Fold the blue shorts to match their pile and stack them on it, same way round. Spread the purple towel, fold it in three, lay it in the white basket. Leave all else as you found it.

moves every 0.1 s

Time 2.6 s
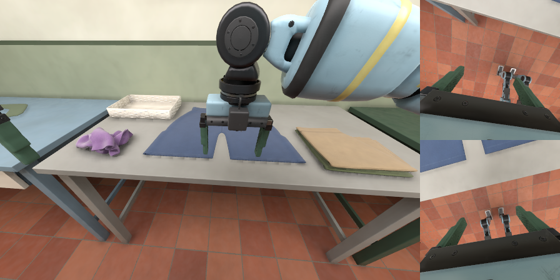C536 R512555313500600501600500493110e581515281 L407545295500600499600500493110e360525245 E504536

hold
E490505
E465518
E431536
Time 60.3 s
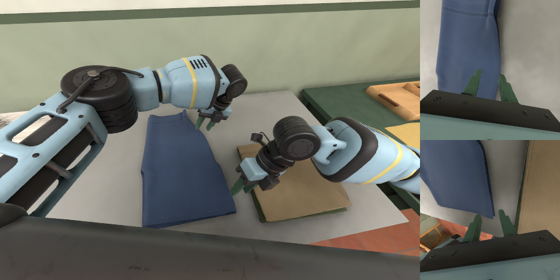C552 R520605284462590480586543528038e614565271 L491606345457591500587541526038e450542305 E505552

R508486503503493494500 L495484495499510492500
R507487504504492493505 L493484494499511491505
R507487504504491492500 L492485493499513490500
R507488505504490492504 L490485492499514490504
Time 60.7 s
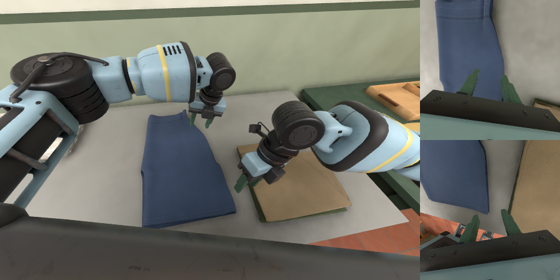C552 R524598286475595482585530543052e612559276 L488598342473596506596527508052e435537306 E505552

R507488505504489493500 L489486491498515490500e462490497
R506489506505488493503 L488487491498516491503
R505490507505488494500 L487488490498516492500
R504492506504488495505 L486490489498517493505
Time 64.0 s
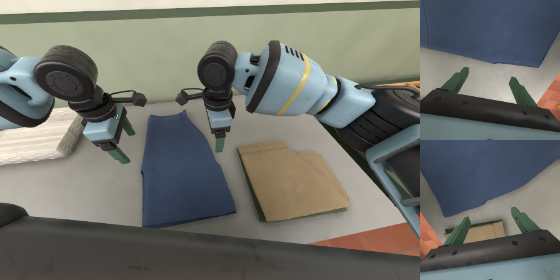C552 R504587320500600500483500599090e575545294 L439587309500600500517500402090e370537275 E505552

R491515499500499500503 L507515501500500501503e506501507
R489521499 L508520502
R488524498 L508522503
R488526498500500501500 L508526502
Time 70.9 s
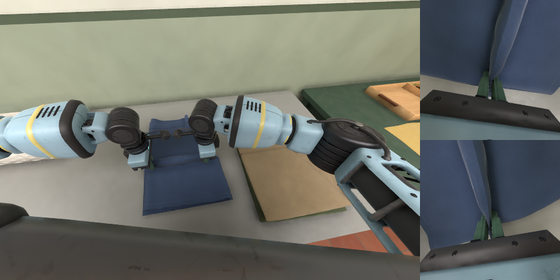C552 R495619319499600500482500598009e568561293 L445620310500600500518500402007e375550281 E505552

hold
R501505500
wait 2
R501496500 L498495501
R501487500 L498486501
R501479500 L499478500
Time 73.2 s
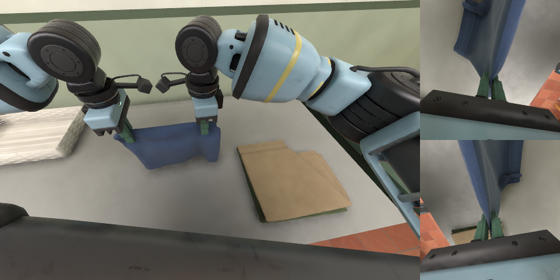C552 R495577318500600500482500598008e567538295 L445579310500600500518500402007e375533279 E505552

hold
hold
hold
hold
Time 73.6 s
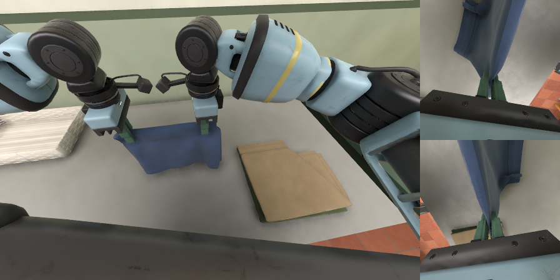C552 R495577319500600500482500598008e567538295 L445579310500600500518500402007e375533280 E505552

R501500500
hold
hold
hold
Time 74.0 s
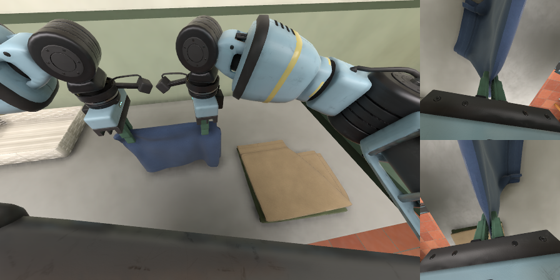C552 R495577319499600500482500598008e567538295 L445579310500600500518500402007e375533280 E505552

hold
hold
hold
hold
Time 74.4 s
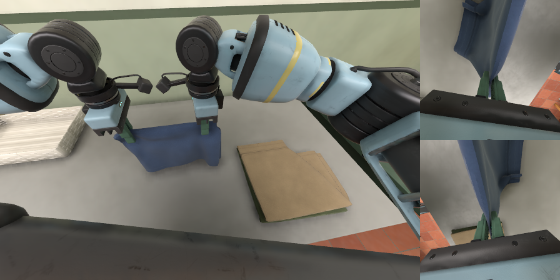C552 R495577319499600500482500598008e567538295 L445579310500600500518500402007e375533280 E505552

hold
hold
hold
hold
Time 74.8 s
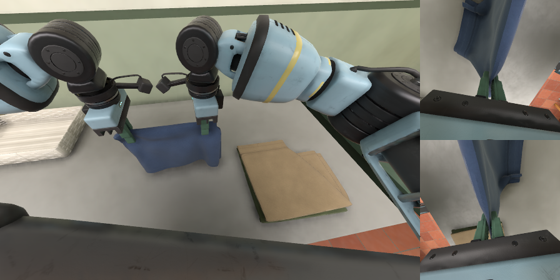C552 R495577319499600500482500598008e567538295 L445579310500600500518500402007e375533280 E505552

hold
hold
hold
hold
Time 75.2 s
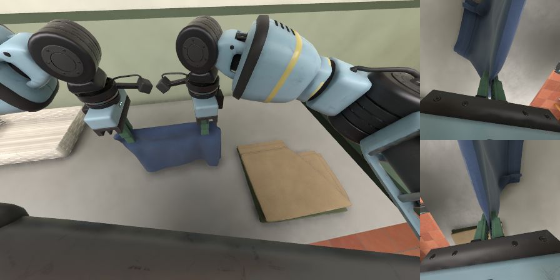C552 R495577319499600500482500598008e567538295 L445579310500600500518500402007e375533280 E505552

hold
hold
hold
hold
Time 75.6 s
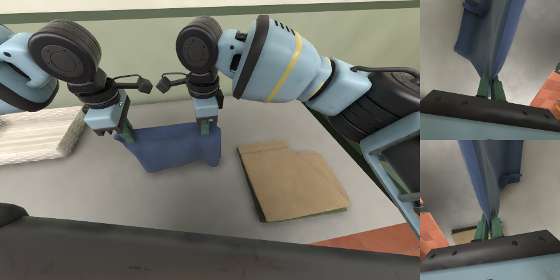C552 R495577319499600500482500598008e567538295 L445579310500600500518500402007e375533280 E505552

R501490501501500500500 L500490500
R501480501e499482499 L500480500501500500500
R502473501501500500500e501471497 L501473501
R502471502 L501471502501500501500
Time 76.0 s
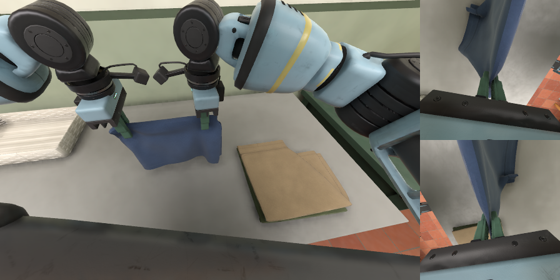C552 R495571319499600501482499598008e567532295 L445572310500600501518501402007e375530280 E505552

R503471503502501500500 L502472503501500501500
R504473504 L503474504501500500500
R505477505502501500500e501475495 L504478504502500500500
R505483505502500500500e505477494 L505483505
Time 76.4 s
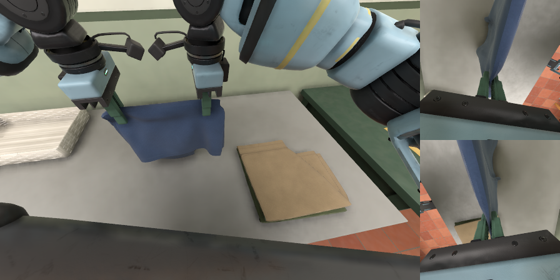C552 R497560320499600503483497598008e567523293 L447561312499600503517503402007e378526281 E505552

R507487507503501500500 L506487507502501501500
R508490509503501500500 L507489511503501500500
R509491511503501500500 L508491514503501500500e509491505
R510491513503502500500 L510491516503501500500
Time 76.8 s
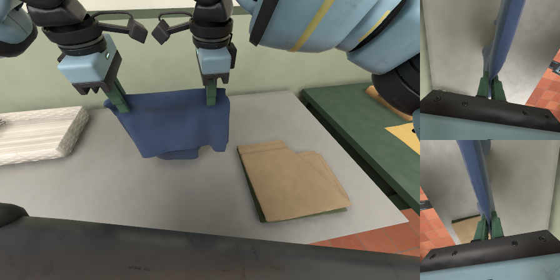C552 R499555323499600506483493598008e569519292 L449556316499600506516506402007e382522284 E505552

R513491516504503500500 L512491519504502500500
R515492519505503500500 L514492522504503500500
R516493521504503500500 L516493525504503501500
R518494522504503500500 L517493528505503501500
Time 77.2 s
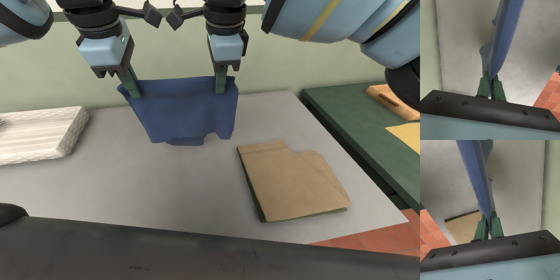C552 R505551331499599512487488598008e572518291 L455553324499599511513511401007e389520289 E505552

R519494524505504500500 L519494531505504500500
R520495526505504500500 L520494533505504500500
R521495527505504500500e507496498 L521495534505504500500e525494511
R522496528506505500500e507497498 L522495536506504500500
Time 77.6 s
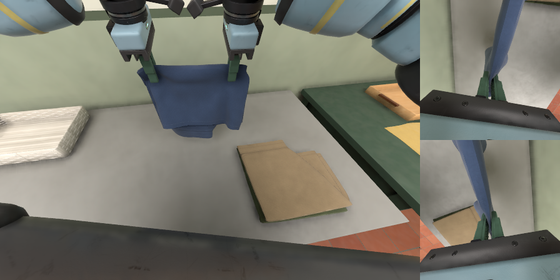C552 R514549343500598519493481598008e575517290 L464550340499598518507518402007e399518294 E505552

R522496529506505500500e506499498 L522495537506505500500
R522498529505504500500e504501499 L522497537506505500500
R523497529505504500500e503499499 L522498537506505500500
R522498528505505500500 L522498536506505500500
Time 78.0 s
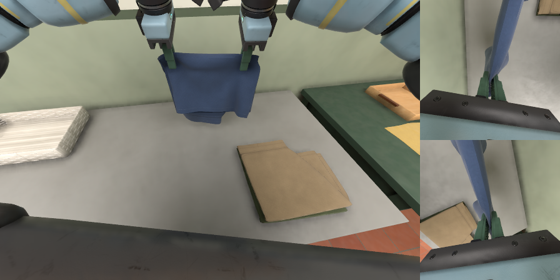C552 R524547356501597526500474597008e577517290 L474549356501597526500526403007e412517299 E505552

R521498527505505500500 L521498535505504500500
R520499526505504500500 L520498534505504500500
R519499524505504500500 L519499531505504500500
R516499521504504500500 L516499527505503500500
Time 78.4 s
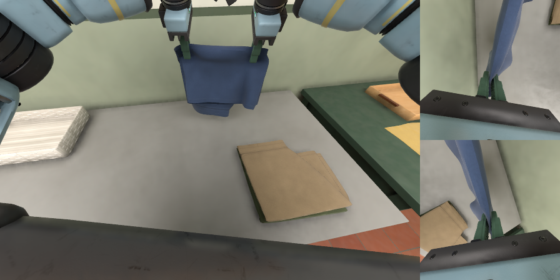C552 R532547366502595532505468595008e576518290 L482548368502595531495531405007e427517302 E505552

R510499512 L509499516503502500500
L502500506
R500499500501500500500
hold
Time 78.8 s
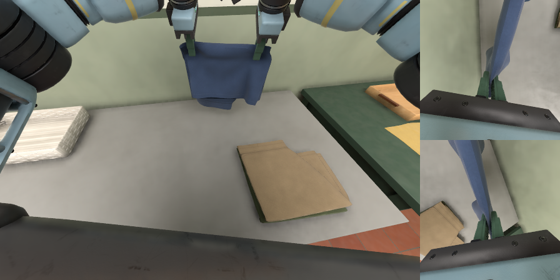C552 R536547370503594534508466594008e575518290 L485548374503594533492533406007e432518302 E505552

L500499500
hold
hold
hold
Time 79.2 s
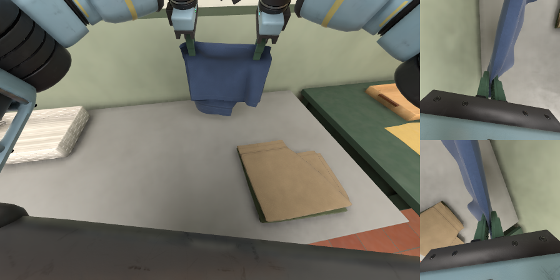C552 R536547370503594534508466594008e575518291 L485548374503594534492534406007e432518302 E505552

hold
hold
B499498501
B498495502
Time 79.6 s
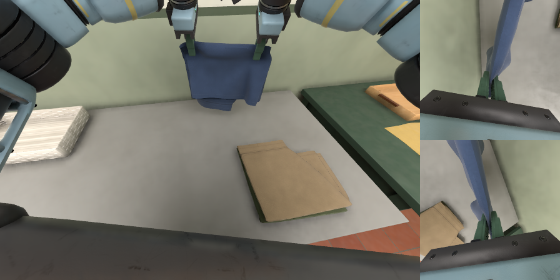C552 R536547370503594534508466594008e575518290 L485548374503594534492534406007e432518302 E505552

B497491504
B495487505
B494484506
B493481507
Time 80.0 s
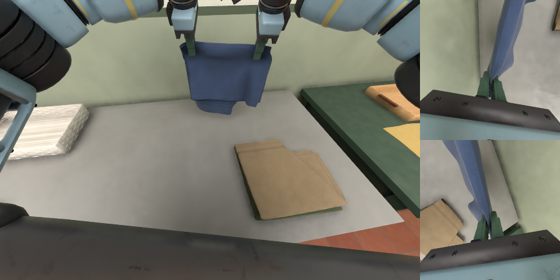C552 R536547370503594534508466594008e575518290 L485548374503594534492534406007e432518302 E505552

B492478509
B491475510
R501500499 B490472511
B489470512
